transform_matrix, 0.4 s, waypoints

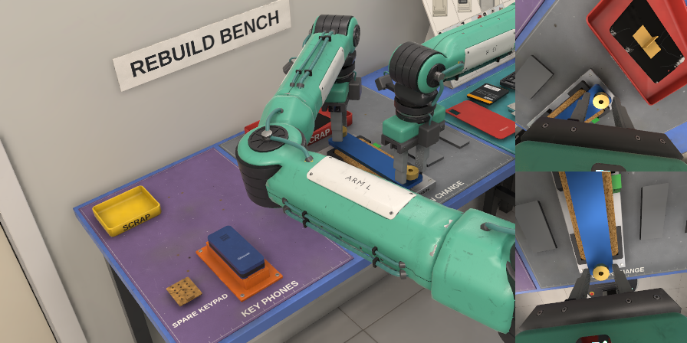R 487 15 59, 1 1 -100, 2 -100 -1, 42. L 684 15 60, 0 -1 -100, 64 -77 1, 42. Base. Camera -119 690 719, 70 -41 -58, -56 -82 -11
right matrix: 1.000 0.021 0.006 0.487 0.021 -1.000 0.005 0.015 0.006 -0.005 -1.000 0.059; gripper: 0.042
left matrix: 0.770 0.638 -0.002 0.684 0.638 -0.770 -0.014 0.015 -0.010 0.009 -1.000 0.060; gripper: 0.042
base: 0.000 0.000 0.000

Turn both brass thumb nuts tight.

right matrix: 0.597 0.802 0.002 0.487 0.802 -0.597 0.001 0.015 0.002 0.001 -1.000 0.058
left matrix: 0.024 1.000 -0.010 0.684 1.000 -0.024 -0.008 0.015 -0.008 -0.010 -1.000 0.059
